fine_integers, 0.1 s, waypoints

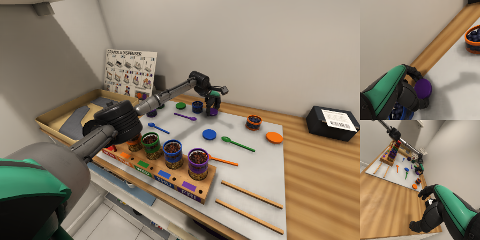R 497 -388 214, 9 24 -97, 36 90 25, 69, tips 15 5 124, 24 89 125, 6 89 126, -10 40 66, -21 40 59. L 723 204 28, -1 1 -100, -97 22 1, 51, tips 15 -13 124, 24 -79 125, 6 -79 126, -10 -40 65, -21 -39 59. Base. Head 29 31. Camera 139 43 439, 67 41 -61, 48 -88 -7
49668,-38794,21393,5795,30227,3936,6906,1501,461,12422,2377,8868,12535,649,8867,12551,-999,4000,6597,-2118,3952,5912,72274,20445,2801,19566,-24538,-210,5136,1498,-1290,12421,2387,-7923,12545,621,-7929,12558,-1001,-4016,6538,-2106,-3909,5894,0,0,0,5008,5436

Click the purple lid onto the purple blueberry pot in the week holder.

49612,-38872,21352,5795,30227,3936,6907,1484,423,12426,2372,8851,12536,652,8862,12556,-1007,3998,6607,-2086,3956,5916,72182,20628,5454,19370,-24701,-191,3506,2043,-6522,10371,2171,-5329,11849,519,-5504,11679,-1001,-4016,6237,-2052,-3907,5612,-2,-32,0,4957,5436
